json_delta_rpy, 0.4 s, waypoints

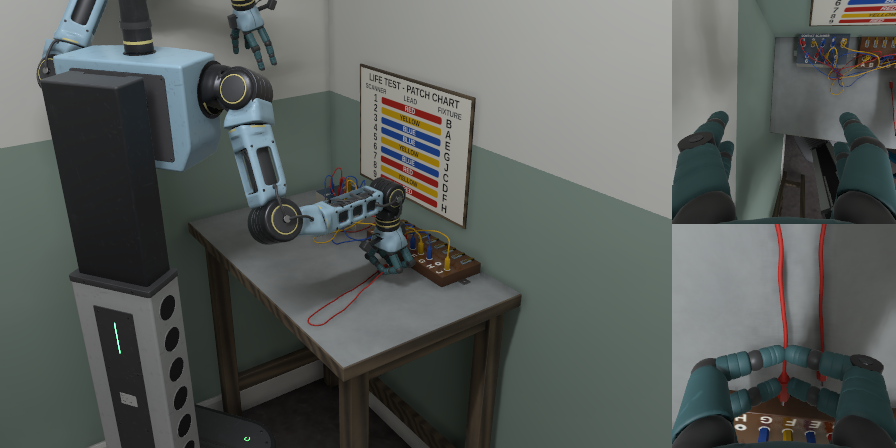R 266 -501 21, 7 -4 -100, 43 90 0, 0, tips 19 -6 109, 19 8 109, -19 10 109, -19 -10 108. L 445 -61 500, 29 2 -96, -51 -84 -17, 112, tips 19 66 131, 19 -66 131, -19 -66 131, -19 66 131. Base. Camera -1132 -926 853, 84 34 -43, 37 -93 -2

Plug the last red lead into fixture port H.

{"right": {"position": {"x": 0.4, "y": -0.5, "z": 5.5}, "rotation": {"roll": -0.7, "pitch": -0.7, "yaw": 0.0}, "thumb": {"thumb_x": 0.0, "thumb_y": 2.5, "thumb_z": -1.9}, "index": {"index_x": 0.0, "index_y": -4.3, "index_z": -2.9}, "middle": {"middle_x": 0.0, "middle_y": -4.0, "middle_z": -2.4}, "ring": {"ring_x": 0.0, "ring_y": 3.8, "ring_z": -2.2}}, "left": {"position": {"x": 0.1, "y": -0.3, "z": -0.2}}, "base": {"forward": -0.1, "left": 0.0, "turn_left": 0.0}}
